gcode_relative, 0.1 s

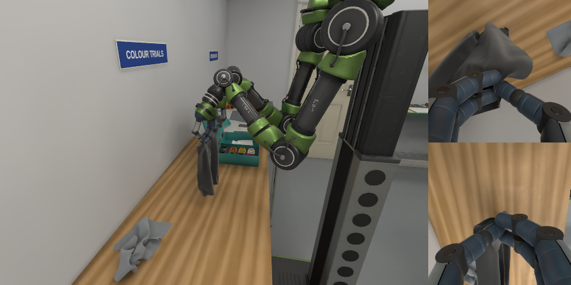R 479 -87 1169, 0 0 -100, -100 2 0, 0, tips 0 -3 146, 12 4 146, -12 5 147. L 500 88 1169, 15 -5 -99, 60 80 5, 0, tips 0 4 141, 12 -7 144, -12 -8 144. Base. Camera 290 879 1494, 19 -90 -38, -98 -20 0

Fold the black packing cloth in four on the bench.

T1 G91 G1 X4.2 Y0.4 Z4.7 A0.0 B0.0 C0.4 S0.5
T2 G91 G1 X-0.4 Y1.0 Z5.0 A-0.5 B-0.6 C1.1 S0.0
